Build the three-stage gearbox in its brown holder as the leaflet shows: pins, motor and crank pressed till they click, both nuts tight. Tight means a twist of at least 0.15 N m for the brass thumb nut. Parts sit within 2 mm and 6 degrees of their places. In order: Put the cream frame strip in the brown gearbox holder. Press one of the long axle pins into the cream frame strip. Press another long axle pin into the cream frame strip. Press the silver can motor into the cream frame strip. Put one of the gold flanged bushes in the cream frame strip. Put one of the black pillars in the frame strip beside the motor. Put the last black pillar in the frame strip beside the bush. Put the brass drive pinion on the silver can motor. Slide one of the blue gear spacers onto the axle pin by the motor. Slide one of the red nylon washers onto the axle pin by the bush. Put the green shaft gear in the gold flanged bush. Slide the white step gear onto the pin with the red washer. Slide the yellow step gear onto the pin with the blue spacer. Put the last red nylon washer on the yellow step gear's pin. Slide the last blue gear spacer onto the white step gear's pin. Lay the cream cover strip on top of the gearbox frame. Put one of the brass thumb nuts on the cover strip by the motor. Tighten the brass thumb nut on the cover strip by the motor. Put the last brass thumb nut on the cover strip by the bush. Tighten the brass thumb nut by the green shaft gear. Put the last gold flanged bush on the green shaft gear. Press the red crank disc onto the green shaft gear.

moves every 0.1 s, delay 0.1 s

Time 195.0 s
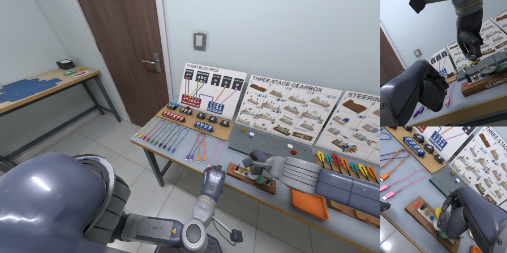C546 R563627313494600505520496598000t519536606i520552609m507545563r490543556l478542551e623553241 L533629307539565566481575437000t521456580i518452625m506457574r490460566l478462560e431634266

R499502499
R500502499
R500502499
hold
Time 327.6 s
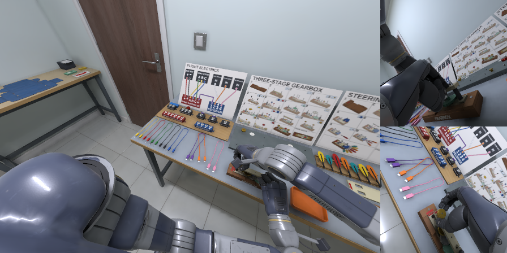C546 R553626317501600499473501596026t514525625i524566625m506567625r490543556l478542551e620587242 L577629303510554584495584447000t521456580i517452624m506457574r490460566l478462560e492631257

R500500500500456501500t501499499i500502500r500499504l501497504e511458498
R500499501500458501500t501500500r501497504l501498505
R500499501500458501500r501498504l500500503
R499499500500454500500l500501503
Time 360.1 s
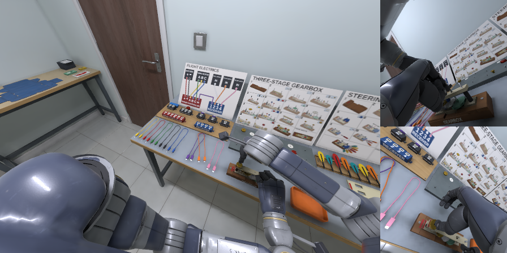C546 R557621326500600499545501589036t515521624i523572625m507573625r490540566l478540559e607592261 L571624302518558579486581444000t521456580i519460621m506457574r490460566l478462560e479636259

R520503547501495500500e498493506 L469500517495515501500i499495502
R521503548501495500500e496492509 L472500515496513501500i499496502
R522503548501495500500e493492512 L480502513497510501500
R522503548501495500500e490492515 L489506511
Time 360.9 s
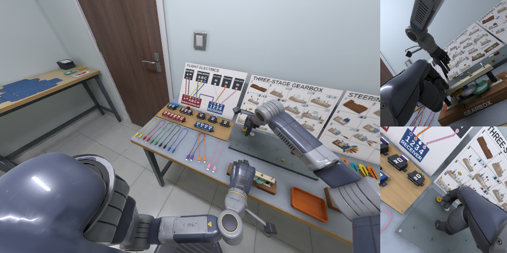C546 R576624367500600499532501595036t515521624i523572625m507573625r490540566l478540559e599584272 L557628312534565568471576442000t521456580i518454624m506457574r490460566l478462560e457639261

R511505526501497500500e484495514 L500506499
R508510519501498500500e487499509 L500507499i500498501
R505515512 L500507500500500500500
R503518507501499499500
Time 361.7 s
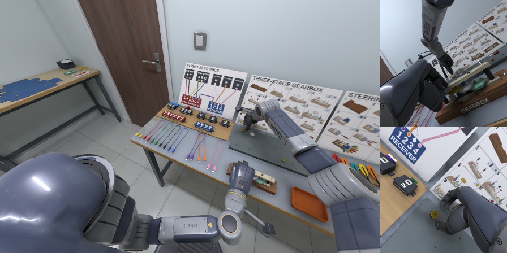C546 R581632380500600500528500596036t515521624i523572625m507573625r490540566l478540559e592584278 L558629312535564569472577443000t521456580i516448626m506457574r490460566l478462560e456639261

Li501506498
R500500499 Li501507498
Li501508497
R501500499 Li501508497
Li501506498
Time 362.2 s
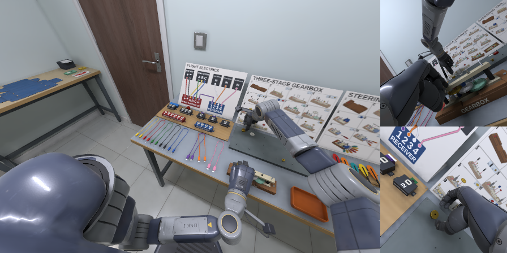C546 R581632379500600500528500596036t515521624i523572625m507573625r490540566l478540559e592585278 L558629312535564569472577443000t521456580i517449625m506457574r490460566l478462560e457639261

Li501506498
R499499499
Li501507498
R498501499
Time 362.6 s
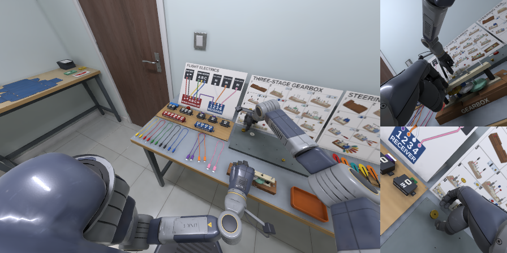C546 R582632379500600500528500596036t515521624i523572625m507573625r490540566l478540559e592585277 L558629312535564569472577443000t521456580i517449625m506457574r490460566l478462560e457639261

R495504500
R494508500 Li501509497
R496511500
R499510500
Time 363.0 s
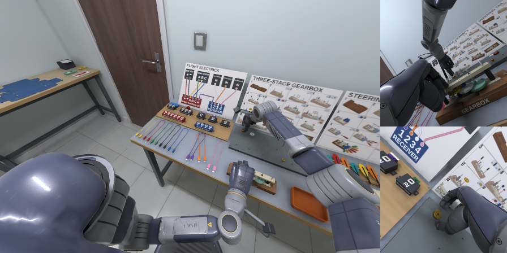C546 R580635379501600500528500596036t515521624i523572625m507573625r490540566l478540559e591586278 L558629312535564569472577443000t521456580i517451625m506457574r490460566l478462560e457639261

R500508500
R500506499 Li502509497
R500505499
hold
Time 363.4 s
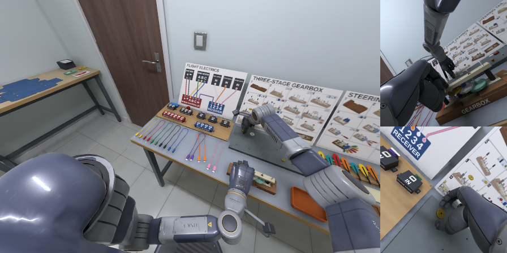C546 R580638379500600500528500596036t515521624i523572625m507573625r490540566l478540559e591588277 L558629312535563569472577443000t521456580i518451625m506457574r490460566l478462560e457639261

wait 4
Li500509497
hold
Li501509496
hold
Li502510496
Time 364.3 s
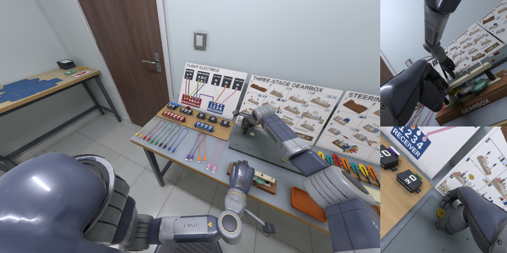C546 R580638379500600500528500596036t515521624i523572625m507573625r490540566l478540559e591588277 L558629312535564569472577443000t521456580i517451625m506457574r490460566l478462560e457639261

Rt500504500i500497500m500497500 Li501509497
Rt500505500i500496500m500496500
Rt500505500m500496500 Li502510496
Rt500504500i500496500m500496500 Li502511496
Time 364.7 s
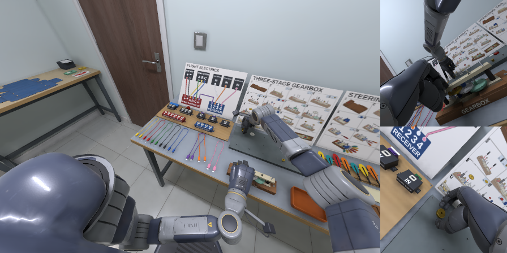C546 R580638379500600500528500596028t515525624i523568625m507569625r490540566l478540559e591588277 L558629312535564569472577443000t521456580i517451625m506457574r490460566l478462560e457639261

Rt500504500i500496500m500496500 Li502511496
Rt500504500m500496500 Li502512495
Rt500504500i500496500m500496500
Rt500499500i500496500m500496500
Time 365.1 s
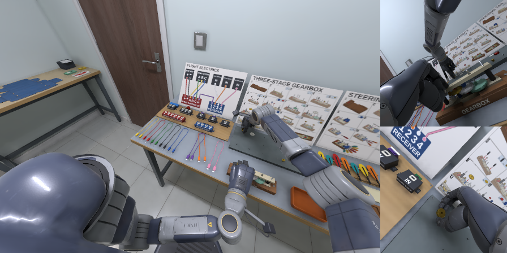C546 R580638379500600500528500596021t515529625i524565625m507565625r490540566l478540559e591588277 L558629312535563569472577443000t521456580i517452625m506457574r490460566l478462560e457639261

Rt500501499i500501500m499500500
Rt500506498i500499499m500499499r500500499
Rt501512497i499498499m500498499r500500497l501500498
Rt501512497i499495499m500496498 Li502512495
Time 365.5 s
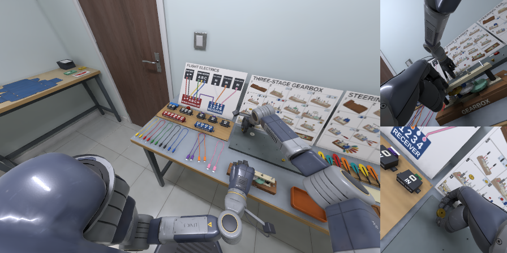C546 R580638379500600500528500596020t515530624i524565625m506565625r490540565l478540559e591588277 L558629312535563569472577443000t521456580i517452625m506457574r490460566l478462560e457639261

Rt501510498m500495498r500500497l501500497
Rr500500497
Rr500500497l501500498
Rr500500497l500500498
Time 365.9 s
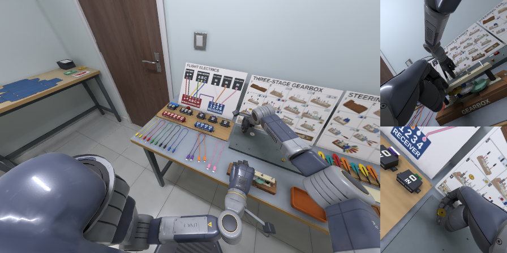C546 R580638379500600500528500596019t515531624i523564625m507565625r490540561l479540556e591588277 L558629312535563569472577443000t521456580i517452625m506457574r490460566l478462560e457639261

hold
R499498499r500500497l500500498
R499495499
R500492500r500501498l500501498
R500490500
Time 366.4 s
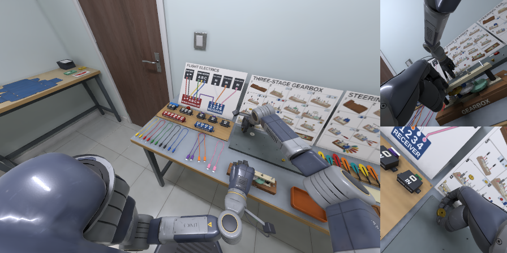C546 R580637379500600500528500596019t515531624i523564625m507565625r490540558l479540553e591587277 L558629312535563569472577443000t521456580i517452625m506457574r490460566l478462560e457639261

R499489499
R499485499500497500500r499501499l500501498 Li502513495
R500481499500495500500
R500480495500494500500e508491498
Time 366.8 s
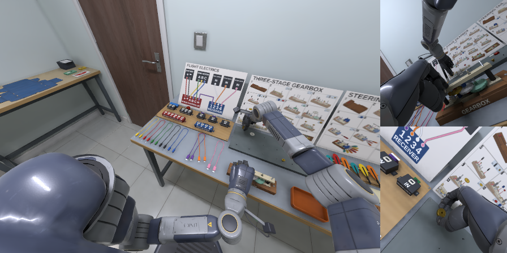C546 R580632379500600500525500597019t515531624i523564625m507565625r490541557l478541552e592585277 L558629312535563569472577443000t521456580i517452625m506457574r490460566l478462560e457639261

R500481490500492501500r500501499 Li502511495
R501486482500490501500 Li502510496
R500492473500489500500
R500495464500487500500 Li498511495
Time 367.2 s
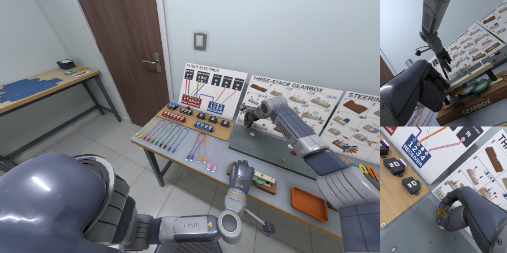C546 R580625374500600500512500599019t515531624i523564625m507565625r490542556l478542551e600585271 L558629313535563569472577443000t521456580i520454624m506457574r490460566l478462560e457639261

R501495458500485500500e527512468 Li500510496
R501494454500483501500e526511465 Li499510496
R501495453499483501500e522511465
R501495453499483500500e518511465 Li499509496
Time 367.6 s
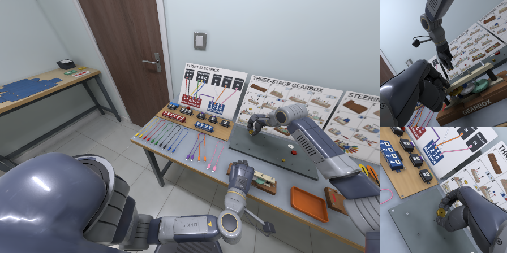C546 R580623356500600501489499599019t515531624i523564625m507565625r490542556l478542551e611591256 L558629312535563569472577443000t521456580i517453624m506457574r490460566l478462560e457639261

R500495453499482500500e515511466
R499495453499482501500e513510466
R500495453499483501500e511509466 L499507500i501508497
R500495454499483501500e508508467
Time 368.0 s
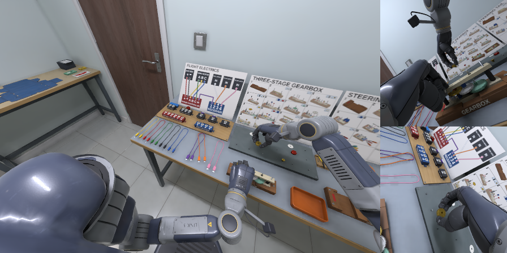C546 R581620335500600501464499593019t515531624i523564625m507565625r490542556l478542551e617595241 L558629312535563569472577443000t521456580i517453624m506457574r490460566l478462560e457639261

R500495454499482500500
R500496454499482500500
R501497455499483501500
R500499460499485501500
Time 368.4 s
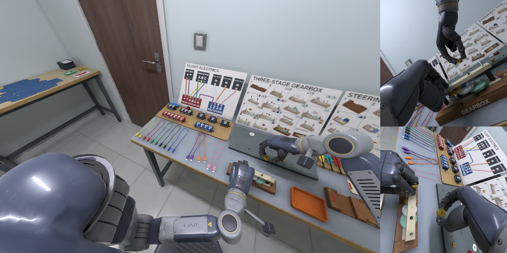C546 R581619318500600501444499583019t515531624i523564625m507565625r490542556l478542551e619598230 L558629313535563569472577443000t521456580i517452624m506457574r490460566l478462560e456639261

R500500466499488500500e500505476
R500504476499493500500e499504481
R500507486e498505487
R499505494
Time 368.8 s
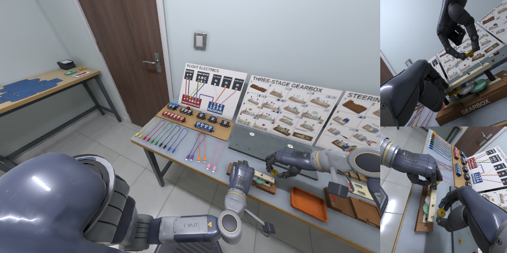C546 R582620303499600501430499572019t515531624i523564625m507565625r490542556l478542551e618602218 L558629313535563569472577443000t521456580i517452624m506457574r490460566l478462560e456640262

hold
hold
hold
hold
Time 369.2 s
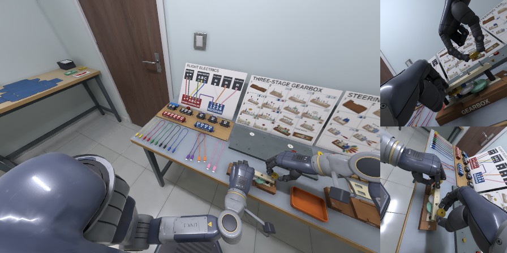C546 R582620302499600500430499572019t515531624i523564625m507565625r490542556l478542551e618602218 L558629313535563569472577443000t521456580i517452624m506457574r490460566l478462560e456639262

Rt500509497i500495498r500501500
R498500500
hold
hold
hold
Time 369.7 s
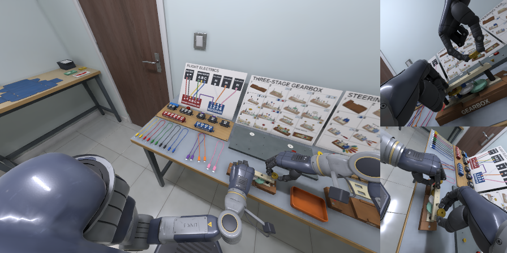C546 R581621302499600500430499572018t515531624i524564625m507565625r490543556l478542551e618602218 L558629313535563569472577443000t521456580i517452624m506457574r490460566l478462560e456639262

R500503501502500500500
R500506501504500500500 Li501508497
R499505500
R499503499
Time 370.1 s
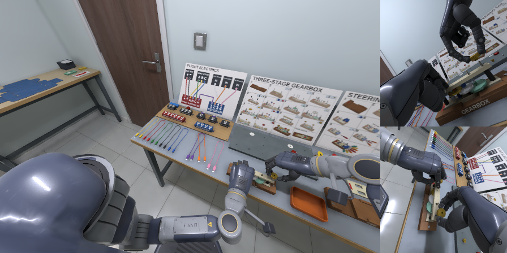C546 R581622302499600503430497572018t515531624i524564625m507565625r490543556l478542551e617604217 L558629313535563569472577443000t521456580i517452624m506457574r490460566l478462560e456639261

hold
R499501500
hold
R499501500
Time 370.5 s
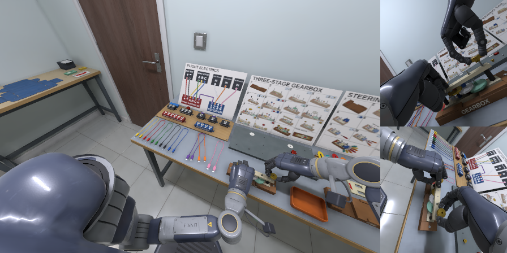C546 R581623302499600504430497572018t515531624i524564625m507565625r490543556l478542551e616605216 L558629313535563569472577443000t521456580i517452625m506457574r490460566l478462560e457639262

Li501508496
hold
hold
R500499500 Li500506497
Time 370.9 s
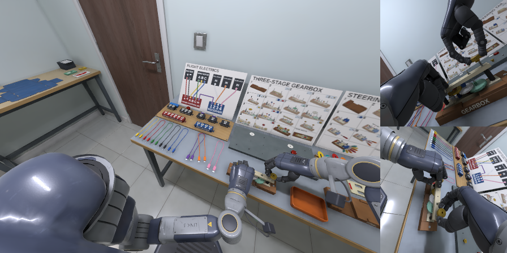C546 R581623302499600504430497572018t515531624i524563624m507564625r490543556l478542551e616605216 L558629313535563569472577443000t521456580i517451624m506457574r490460566l478462560e457639262

R500497500t502509498i499496499 Li499505498
R499496500 Li501510496
R499495500
Li501511496
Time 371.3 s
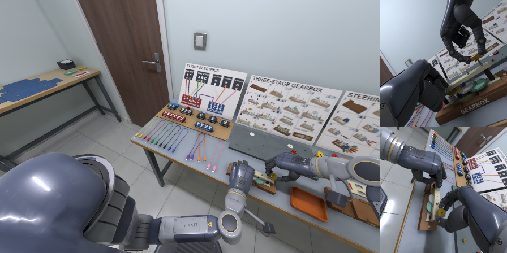C546 R581622302499600503430497572019t515530624i524564625m507564625r490543556l478542551e617604217 L558629313535564569472577443000t521456580i517451625m506457574r490460566l478462560e456639262

Rt501507498i499496499
Rt501506499i499497500m499497499 Li500508497
Li501510496
Rt500506499
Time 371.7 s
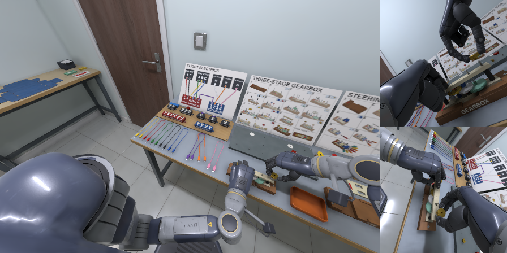C546 R582621302499600503430497572019t516530624i524564625m506564625r490543556l478542551e617604217 L558629313535563569472577443000t521456580i517451625m506457574r490460566l478462560e456639262

R498501499500500499500m500497499l500500501
R498503499501500497500 Li501511496
R499502499
R499501499500500499500 Li502512495
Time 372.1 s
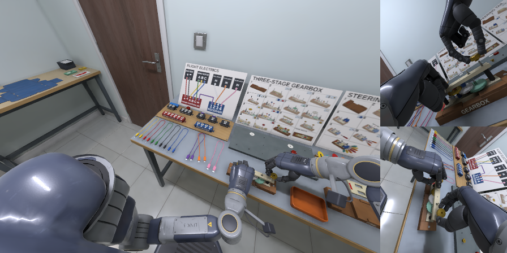C546 R581622302502600504430498572019t515530624i523564625m506564625r490543556l478542551e616605216 L558629313535563569472577443000t521456580i517451625m506457574r490460566l478462560e456639262

R499501499
hold
R500500500
Rt500507498i500496498m500496499
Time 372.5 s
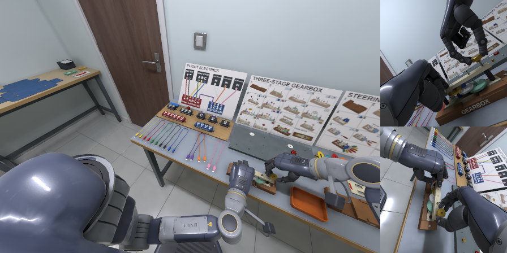C546 R581623302502600504430498572019t515530624i523564625m506564625r490543556l478542551e616605216 L558629313535563569472577443000t521456580i517452624m506457574r490460566l478462560e457639262

R499500501
hold
hold
R498499500
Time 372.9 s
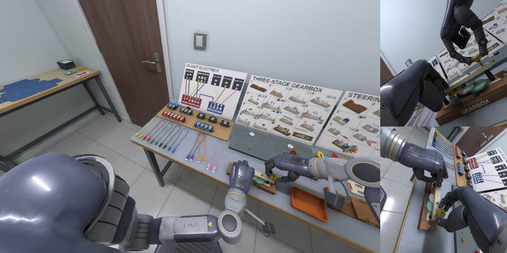C546 R582623302502600504430498572019t515530624i524563624m506564625r490543556l478542551e616605216 L558629313535563569472577443000t521456580i517452624m506457574r490460566l478462560e457639262

hold
hold
R499500499
hold
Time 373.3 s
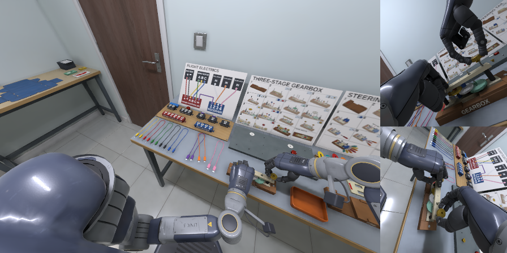C546 R581623302502600504430498572019t515530624i524563624m506564625r490543556l478542551e616605216 L558629313535563569472577443000t521456580i517452624m506457574r490460566l478462560e456639262

hold
R500501500
hold
R499500500
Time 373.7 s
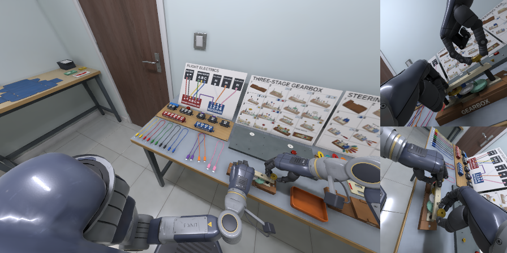C546 R582623302502600504430498572019t515530624i524563624m506564625r490543556l478542551e616605216 L558629313535563569472577443000t521456580i517452624m506457574r490460566l478462560e457639262

hold
Li502510496
R499500500
R499502500
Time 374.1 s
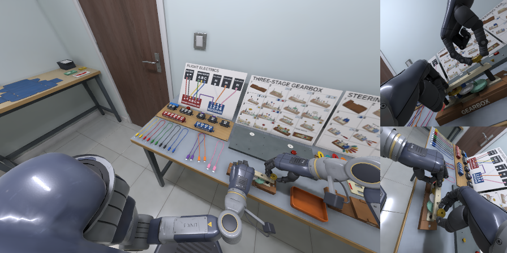C546 R581623302502600504430498572019t515530624i524563624m506564625r490543556l478542551e616605216 L558629313535563569472577443000t521456580i517452625m506457574r490460566l478462560e456639262

R499505500
R499505500
R499504500
R499502500 Li501511495
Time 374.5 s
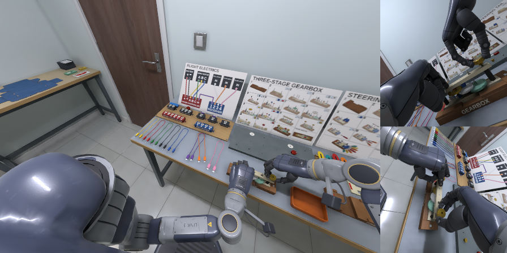C546 R582625302502600504430498572019t515530624i524563624m506564625r490543556l478542551e615606216 L558629313535563569472577443000t521456580i518452625m506457574r490460566l478462560e456639262

hold
hold
R499500501498507501500 Li502512495
R499500501496516502500
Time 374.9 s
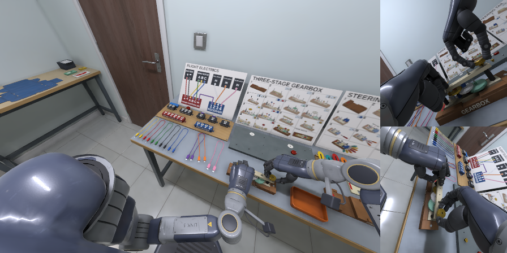C546 R582626302501600503433499574019t515530624i524563624m506564625r490543556l478542551e615607216 L558629313535563569472577443000t521456580i517452624m506457574r490460566l478462560e456639262

R499500500497524501500e499502494
R499500500499532500500
R499500500500540500500
R499500500500546500500
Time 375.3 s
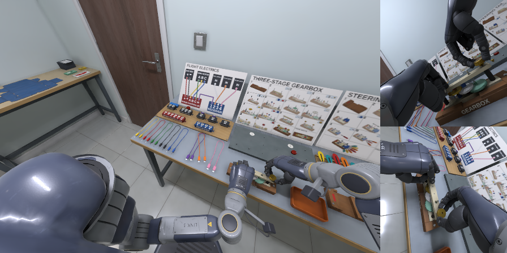C546 R581625302500600500474500597018t514530624i524563624m506564625r490543556l478542551e613609213 L558629313535563569472577443000t521456580i517452625m506457574r490460566l478462560e457639262

R500500500500549500500t502509498i499497500m500495498
R500500500500548500500t503510498i499496500l501500500
R500499500500543500500t503511497m500494498
R500499500500537499500i499495499e495501533
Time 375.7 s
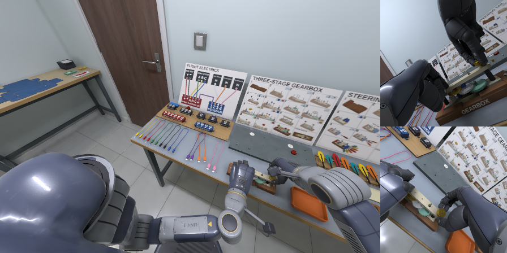C546 R582625302499600500541500591018t515531624i524564625m506564625r490543556l478542551e610613222 L558629313535563569472577443000t521456580i517452625m506457574r490460566l478462560e457639262

R499500500500529499500
R499500499500520499500
R500499499500510500500
R500499500499503500500
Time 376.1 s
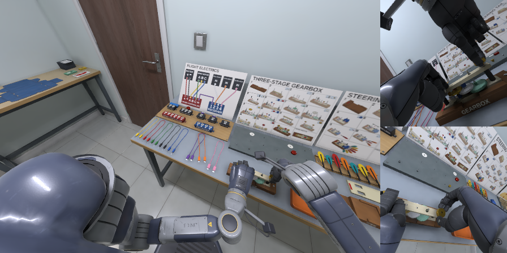C546 R582626302500600500568500574018t515531624i524564625m506563625r490543556l478542551e608614231 L558629313535563569472577443000t521456580i517452624m506457574r490460566l478462560e457639261

Li502512494
hold
R500500499500499500500t501508498m500496498 Li502513494
R500500500500493500500t500503500i500499500m500499500 Li497511495
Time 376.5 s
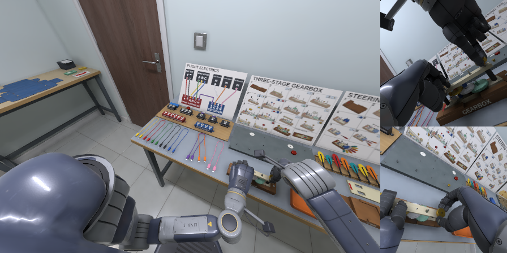C546 R582626302500600500568500574018t515531624i524563625m506563625r490543556l478542551e608614231 L558629313535563569472577443000t521456580i523453624m506457574r490460566l478462560e457639261

R500500500500484500500t500499500i500501500m500501500e506498484
R500500500500475500500t500498500i500502500m500502500
R499500500500467500500t500497500i500504500m500504500 Li502514493
R499500500500458500500t500497500i500504500m500504500e508493465
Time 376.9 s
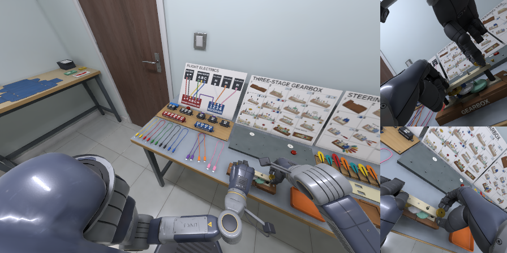C546 R582626302500600499538501593023t515528624i524566625m506565625r490543556l478542551e610613222 L558629313535563569472577443000t521456580i518453624m506457574r490460566l478462560e457639262

R499500500500451500500r500499501l500499501
R499500500500449501500t500498500m500502500r500498504l500498504 Li503513494
R499499500501449501500r500499503l500499503
R499499500501449501500t500499500r500499507l501499506
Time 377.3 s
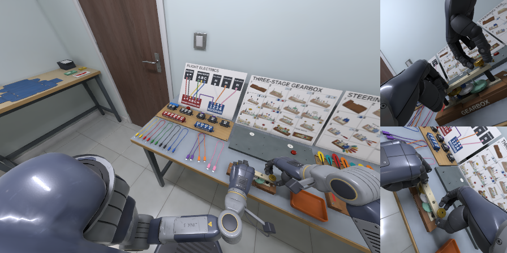C546 R582626302501600499465501594028t515525624i524569626m506569625r490541559l478540554e615607213 L558629313535563569472577443000t521456580i517454624m506457574r490460566l478462560e457639262

R499499500500449501500t500499500r500499505
R498499500500449501500r500499505l501499504 Li504514494
R498499500500449500500l500500502
R498499500500449500500r500500502l500500501e506480539
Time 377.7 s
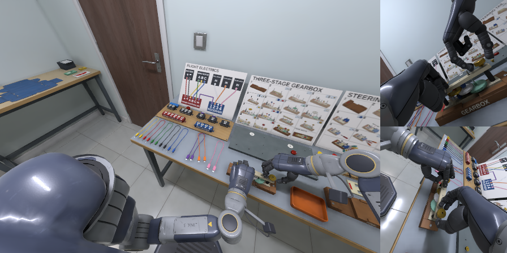C546 R581626302501600500410501543029t515525624i524569626m506569625r490540565l479539559e618601224 L558629313535563569472577443000t521456580i517454624m506457574r490460566l478462560e457639262

R499499500500450500500 Li503511495
R499500500500455500500e501479538
R498500500500461500500e503473532 Li502510495
R499500500500471500500e504470524
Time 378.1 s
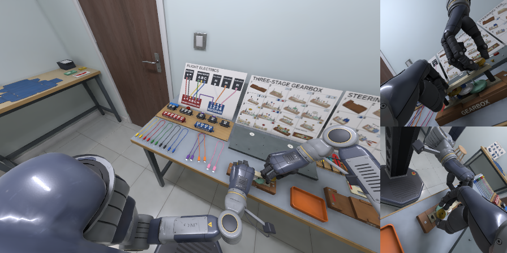C546 R581626302500600500403500477029t515525624i524569626m506569625r490540566l479539559e620590240 L558629312535563569472577443000t521456580i517453624m506457574r490460566l478462560e457639261

R500499501500480500500e502476516
R500500500500489500500
R499500500
hold
